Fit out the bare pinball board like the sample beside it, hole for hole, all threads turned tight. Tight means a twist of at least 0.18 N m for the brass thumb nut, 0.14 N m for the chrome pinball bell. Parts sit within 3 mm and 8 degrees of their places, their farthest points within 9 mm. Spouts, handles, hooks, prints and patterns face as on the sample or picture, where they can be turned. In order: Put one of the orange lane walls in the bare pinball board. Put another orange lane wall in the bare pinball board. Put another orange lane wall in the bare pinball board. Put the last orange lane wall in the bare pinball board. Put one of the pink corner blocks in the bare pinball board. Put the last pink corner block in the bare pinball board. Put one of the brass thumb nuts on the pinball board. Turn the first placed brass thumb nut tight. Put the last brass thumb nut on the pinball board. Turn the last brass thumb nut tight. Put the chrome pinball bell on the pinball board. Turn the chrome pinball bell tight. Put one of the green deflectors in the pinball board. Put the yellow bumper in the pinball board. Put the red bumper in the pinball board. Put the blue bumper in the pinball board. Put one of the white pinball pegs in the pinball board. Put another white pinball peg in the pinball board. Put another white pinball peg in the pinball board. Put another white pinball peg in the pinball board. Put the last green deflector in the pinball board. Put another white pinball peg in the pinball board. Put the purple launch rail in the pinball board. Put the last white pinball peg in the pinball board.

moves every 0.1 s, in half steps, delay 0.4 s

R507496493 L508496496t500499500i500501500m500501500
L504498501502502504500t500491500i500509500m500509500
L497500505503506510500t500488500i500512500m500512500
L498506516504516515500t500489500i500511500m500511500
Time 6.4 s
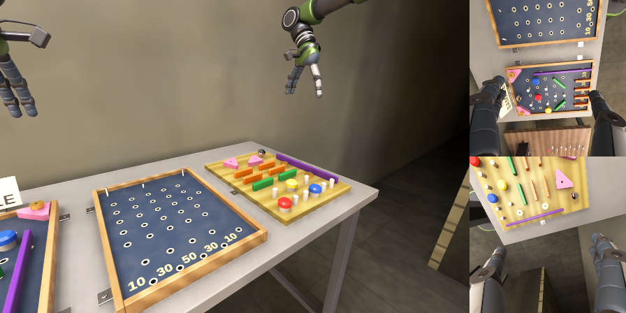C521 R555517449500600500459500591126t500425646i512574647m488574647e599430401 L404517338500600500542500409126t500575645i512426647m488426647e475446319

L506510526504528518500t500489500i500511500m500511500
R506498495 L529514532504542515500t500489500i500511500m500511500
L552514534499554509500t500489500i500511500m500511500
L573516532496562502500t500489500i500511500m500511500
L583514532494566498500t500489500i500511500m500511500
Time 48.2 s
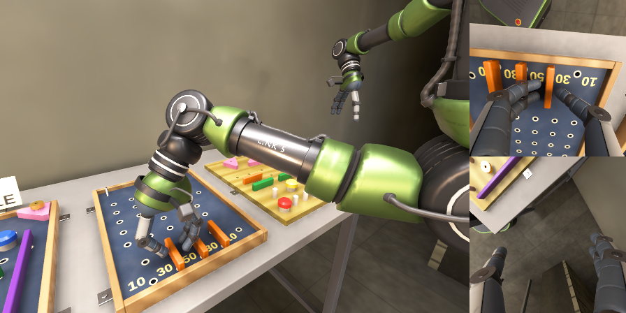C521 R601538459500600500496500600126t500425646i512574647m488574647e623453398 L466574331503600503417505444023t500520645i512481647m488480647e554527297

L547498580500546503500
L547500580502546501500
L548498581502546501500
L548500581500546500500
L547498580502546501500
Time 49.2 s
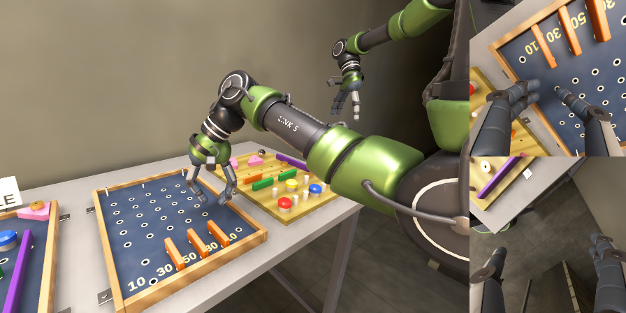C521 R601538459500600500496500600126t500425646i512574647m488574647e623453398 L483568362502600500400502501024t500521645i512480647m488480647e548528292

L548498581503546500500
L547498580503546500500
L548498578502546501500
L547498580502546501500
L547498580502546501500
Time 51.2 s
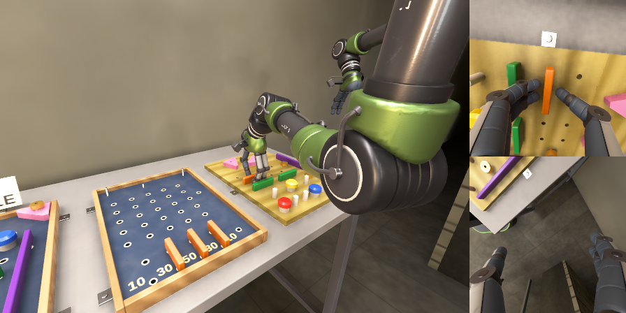C521 R601538459500600500496500600126t500425646i512574647m488574647e623453398 L510580411500600500442500582024t500521645i512480647m488480647e538529312

L502496497t500495500i500505500m500505500
Lt500495500i500505500m500505500
Lt500495500i500505500m500505500
Lt500499500i500505500m500505500
Lt500495497i500504498m500504498
Lt500486493i500510495m500510495
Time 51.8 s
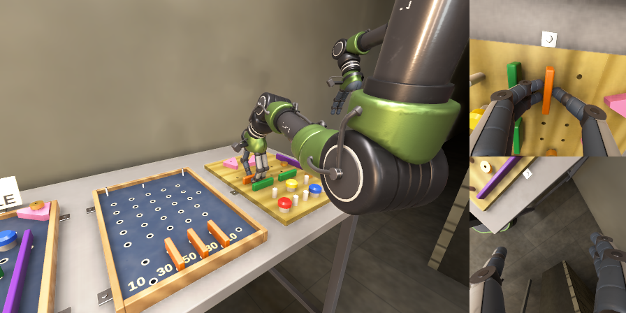C521 R601538459500600500496500600126t500425646i512574647m488574647e623453398 L510579411500600500442500582012t500515646i512486647m488486647e538529311

Lt500478488i500515492m500515492
Lt500478488i500517492m500517492
L501492498t500479489
L500482497t500480490
L500460497
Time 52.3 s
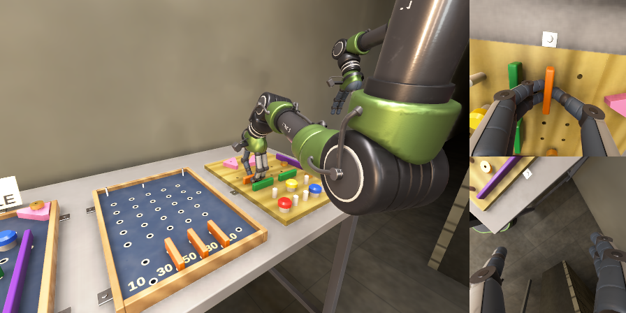C521 R601538459500600500496500600126t500425646i512574647m488574647e623453398 L510579411500600500442500582007t500513645i512489646m488489646e538529311

L498442496
L493430485500494500500
L485430470498486499500
L471448448498474499500
L458468431498466499500
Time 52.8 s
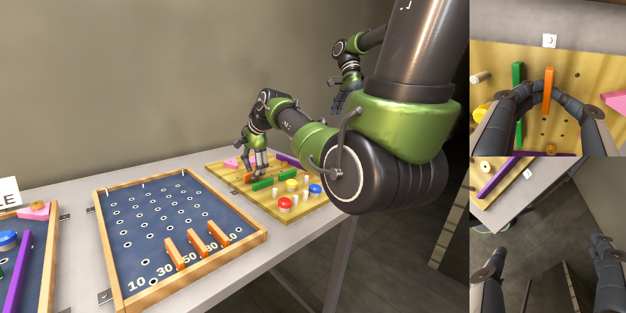C521 R601538459500600500496500600126t500425646i512574647m488574647e623453398 L510575411500600500442500582006t500512644i512489646m488489646e538529311

L452486419498460499500
L448494414498456499500
L448498414498454499500
L448500414498454499500
L448500414498456499500
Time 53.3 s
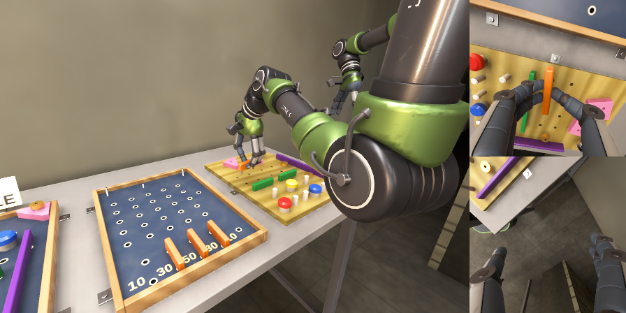C521 R601538459500600500496500600126t500425646i512574647m488574647e623453398 L504564401501600500430501571006t500512644i512489646m488489646e538529309

L446498413500456500500
L448498411500456500500
L448498411497456500500
L449498413497456500500
L448500414498456499500
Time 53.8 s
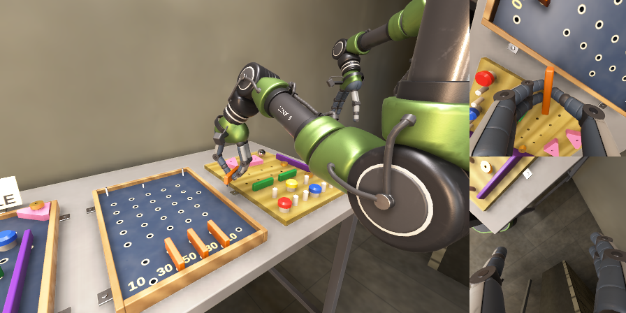C521 R601538459500600500496500600126t500425646i512574647m488574647e623453398 L492564382502600500410502543006t500512644i512489646m488489646e542529299

L448500414498456499500
L446498413498456499500
L448498411500456500500
L448498411500456500500
L449500413500456500500
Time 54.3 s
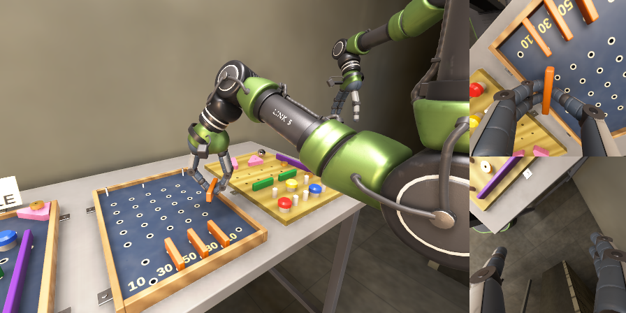C521 R601538459500600500496500600126t500425646i512574647m488574647e623453398 L480564363503600501401503510006t500512644i512489646m488489646e547528294

L448498414498456499500
L448498414498456499500
L448500414498456499500
L453510420500458500500t500481491i500517492m500518492
L459522429500464500500
